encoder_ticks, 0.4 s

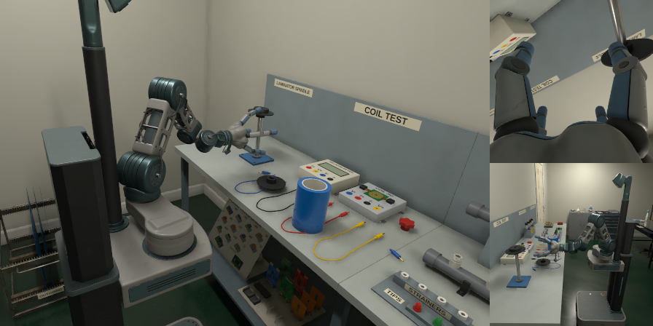R joints -98 63 28 123 54 -47 29, 586 301 208, 100 3 2, -2 28 96, 160, tips 0 -92 158, 92 0 158, 0 92 158, -92 0 158. Torso joints 531. Base. Camera -216 -747 649, 52 75 -41, 83 -55 7
932,2763,2363,3447,2668,1510,2379,160,0,-92,158,92,0,158,0,92,158,-92,0,158,531,0,0,2048

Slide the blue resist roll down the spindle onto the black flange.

1027,2855,2031,3631,2378,1699,2393,160,0,-94,157,94,0,157,0,93,157,-93,0,157,531,0,0,2048
